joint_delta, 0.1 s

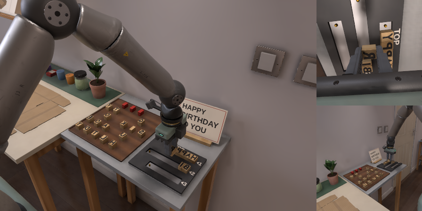R joints 9 35 -14 104 15 39 59, 536 -176 69, 7 0 -100, 100 -1 7, 25. Torso joints 495. Base. Camera 15 -483 645, 68 48 -56, 58 -81 2

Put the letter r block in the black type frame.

R532505506501505491464475 B500500500
